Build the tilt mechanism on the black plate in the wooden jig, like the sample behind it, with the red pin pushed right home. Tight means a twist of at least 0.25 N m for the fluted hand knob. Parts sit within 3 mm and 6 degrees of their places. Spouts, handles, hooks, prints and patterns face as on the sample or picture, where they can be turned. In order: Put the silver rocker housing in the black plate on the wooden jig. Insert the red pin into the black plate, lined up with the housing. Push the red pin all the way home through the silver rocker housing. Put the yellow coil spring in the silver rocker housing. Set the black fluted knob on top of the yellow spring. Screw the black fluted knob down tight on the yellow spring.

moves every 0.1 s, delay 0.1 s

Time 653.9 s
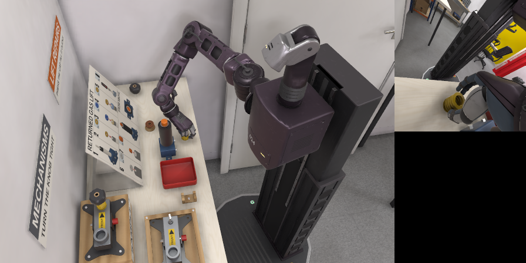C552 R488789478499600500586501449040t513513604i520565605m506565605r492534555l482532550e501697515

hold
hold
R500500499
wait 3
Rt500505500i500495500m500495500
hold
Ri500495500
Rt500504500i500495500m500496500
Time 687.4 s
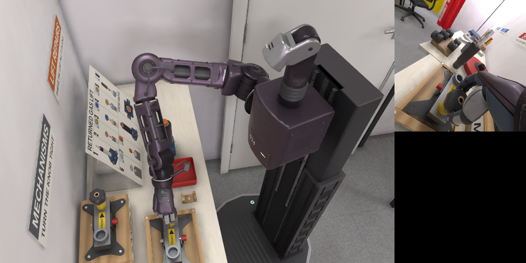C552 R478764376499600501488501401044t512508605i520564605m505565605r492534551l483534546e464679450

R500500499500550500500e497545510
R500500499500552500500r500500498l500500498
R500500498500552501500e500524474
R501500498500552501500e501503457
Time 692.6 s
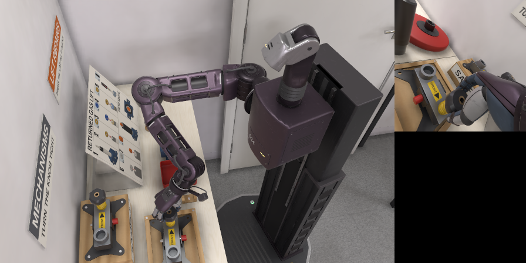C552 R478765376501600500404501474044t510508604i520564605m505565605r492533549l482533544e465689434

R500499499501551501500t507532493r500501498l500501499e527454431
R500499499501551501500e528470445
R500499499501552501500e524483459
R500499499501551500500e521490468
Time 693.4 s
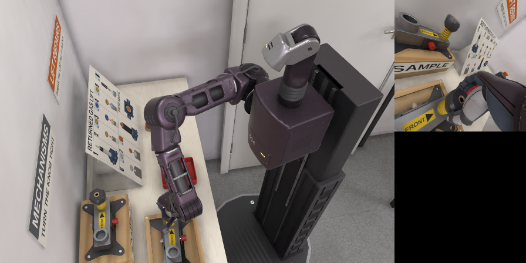C552 R478765377501600501448500586045t513508605i520565605m505566605r492535548l482535543e484672400

R500499496499518500500t499497500i500503500m500503500e516492485
R500500497499504500500t500494500i500505500m500504500r500499500e505497496
R500500499500489500500i499508500m500507500r500499502l501499503e498500502
R500499500500475500500i499508499m500506499r500500505l500499503e492499509
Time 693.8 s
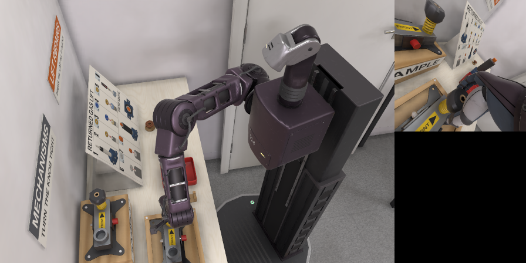C552 R477765377501600501452500588059t512503605i520573606m505574606r492533549l482533544e487670397

R500499500500462500500t501500500i500504500r500500504l500499505e484503517
R501500499500453500500i500501500m500500499r500500503e476510525
R501500499499450500500t501501500i500499500m500499500r500500502l501500503e472517531
R500500498499449501500r500500502e475512532
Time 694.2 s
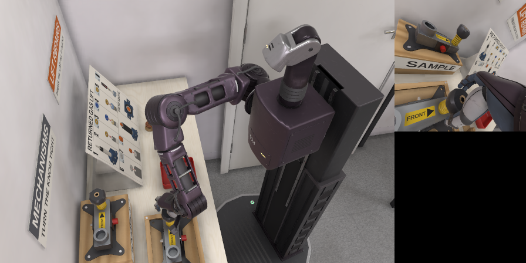C552 R477765376501600501409501541060t512503605i520575605m505575605r492533553l482533549e478673407

R501500498499449501500t500501500i500499500
R502499498499449500500r500500502l500500501e487495527
R503499499500449500500e480503540
R502499500500449500500e476516553
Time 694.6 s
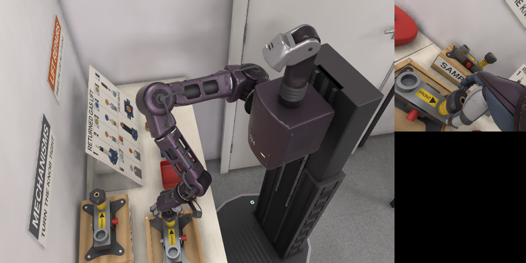C552 R478765376500600501402501478059t513504605i520575605m505575605r492533555l482533550e471674419

R501500500499449500500e477520561
R501500500499449500500e483521562
R501500500499449500500e489522561
R501500500500449500500t500504500i500495500m500495500e495516550
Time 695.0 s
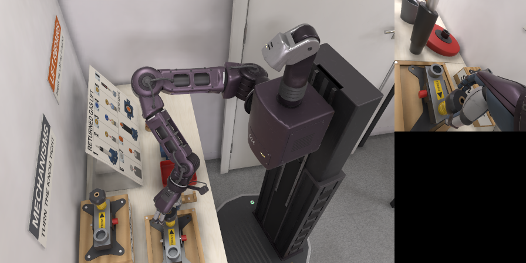C552 R479765376500600501442501418059t513504605i520575605m505575605r492533555l482533550e464682443

R500500500500449500500e499500532
R501500499499450499500t500504500i500495500m500495500
R500499499499458499500t500504500i500495500m500495500
R499498499499470500500t500499500i500495500m500495500
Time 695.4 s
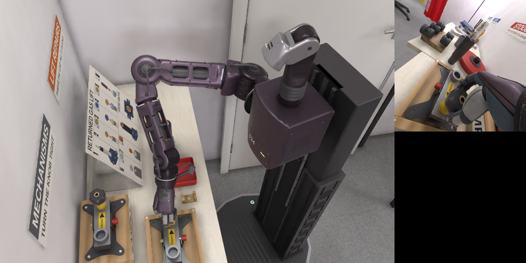C552 R479765377499600500507500400050t514507605i520569605m505569605r492533555l482533550e465676447

R499498499500484500500i500495500m500495500
R499499499500494500500i500495500m500501500
Rt500508500i500497500m500498500
R500500500t500521498i499493499m500492498r500500498l500500498
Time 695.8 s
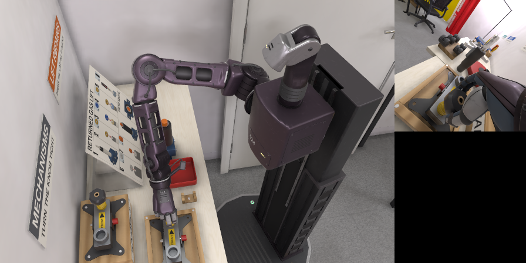C552 R478765377499600499522500402048t513506605i520566606m505567605r492533555l482533550e466670441

Rt501531494i499487497m500486496l501500498
Rt502530494i498485497m500486496r500500497
Rt502532493i498482497m500484496l501500498
Rr500500498
R501500499500503500500r500500498l500500498
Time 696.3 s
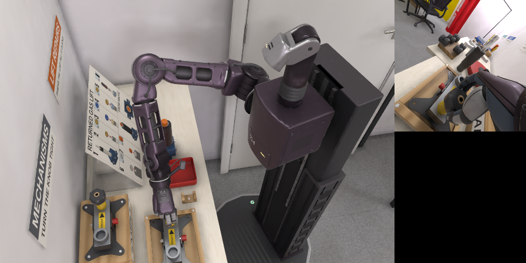C552 R478765377499600500522500402045t513508605i520565606m506565605r492533552l483533547e466670441

R501500499500513500500t502532492m499485496r500500498l500500498
R501501499500525500500e492532530
R501501499500537500500t503533492i498484496r500500498l500500498
R500500499500547500500
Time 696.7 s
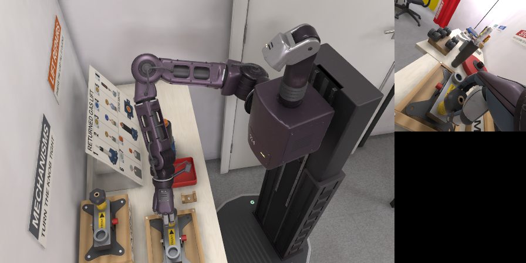C552 R478765376499600500482500402044t512508605i520564606m505565605r492533550l482533545e464681451

R500500499500551500500
R500500498500552500500t505532493r500501499l500501499e500531483
R501500498500552500500e501513464
R501500498500552500500e503491448
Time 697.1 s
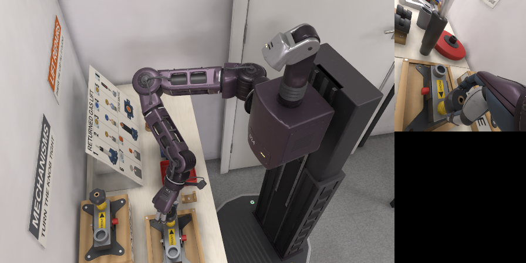C552 R478765376500600500426500432045t512508605i520564605m505565605r492534548l482533544e464695447

R502501497500551500500
R501500498501552501500r499501499l500501499e520452423
R501500499501552501500e526454430
R500500499501552501500t507533493e528469443
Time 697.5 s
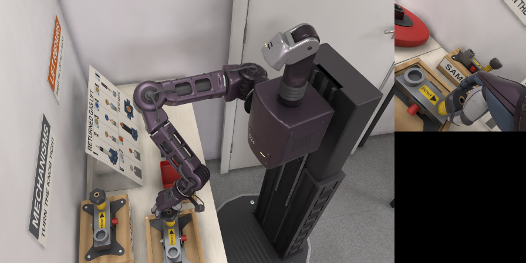C552 R477765377500600501400500498044t511508605i519564605m505565605r492535548l482534543e470680420

R500500499500552500500e524483459
R501500499500551500500e520491469
R501500498500550500500t506533492r500501499e517496475
R501501498501547500500t504526495i499487498m500488497r500501500e520491475
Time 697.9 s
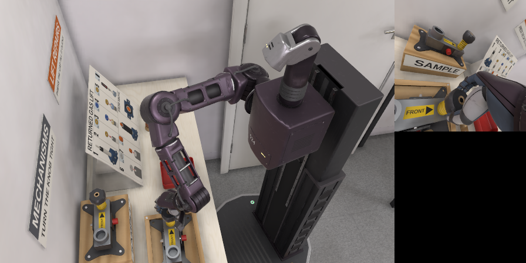C552 R477765377500600501424500565044t513508605i519565605m504565605r491535547l482535543e478675406

R501500497500541500500t501510499i500495499m500495499e528482471
R501500497499534500500t499499500i500501500m500501500r500499500e528483473
R500500496499520501500t500496500i500502500m500502500r500499500
Rt501494500i499503500m500503500
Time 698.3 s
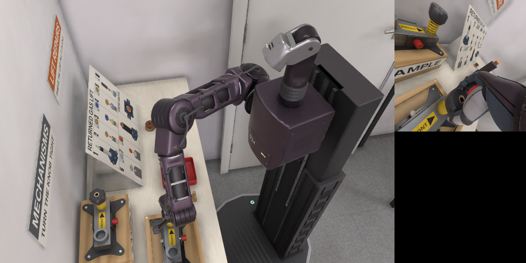C552 R477765377500600501462499592051t512506605i520569606m504570606r492535547l482535543e487670397

R500500498500491500500t501493500i499508500m500507500r500500502l500499503
R501500499500478500500t500497500i500508500m501506500r500499505e495499506
R501500500500465500500t499500500i500505500r500499504l500499505e485502516
R501500500500455499500t500502500i501500500m501500500e476509525
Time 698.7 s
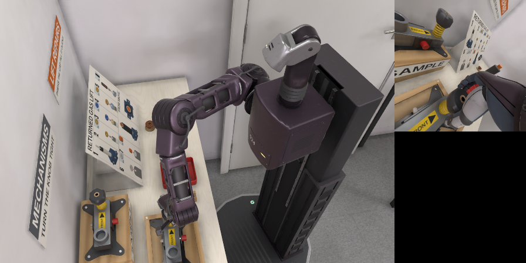C552 R477765377501600501431500573062t512502605i520576606m505576606r492534552l482533547e485670399

R501500499500450500500r500500502l500500502e472514531
R501500498499449500500i500499500l500500501e474514532
R501499498499449500500r500500502l500500501e481504529
R501499498499449500500r500500502l501500501
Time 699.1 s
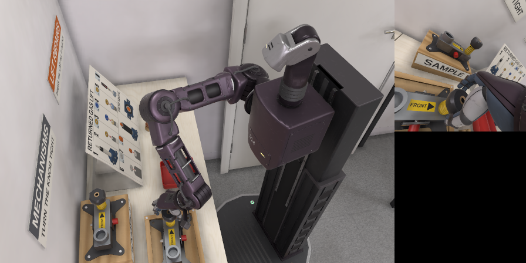C552 R477765376501600501401500517059t513503605i520575606m505575606r492534553l481533548e475674412

R502500499499449500500l501500501e483501535
R503500500499449500500r500500502e476513551
R502500500499449500500l500500501e477521559
R501500500499450500500e482522562
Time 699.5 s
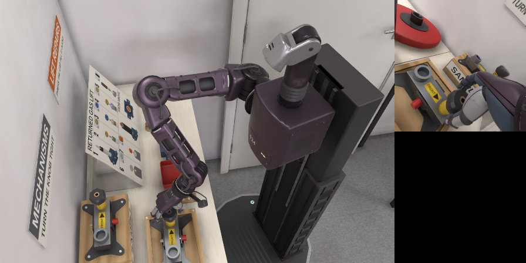C552 R478765376500600501415501447059t513503605i520575606m505575606r492533555l482533549e467678430

R501500500500449500500e488523561
R501499500500449500500t500504500i500496500m500495500e494517552
R500500500499449500500e499504534
R501500500499449500500t500504500i500496500m500495500
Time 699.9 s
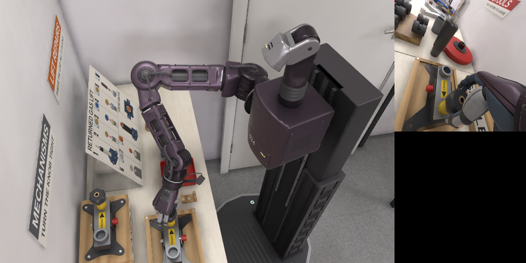C552 R479765377499600501481501402053t513506605i520572606m505571606r492533556l482533550e464683450

R501499499499457499500t500501500i500496500m500495500
R499498498499467499500t500499500i500496500m500495500
R499499498500481500500i500496500m500494500
R499499499500493500500i500495500m500494500
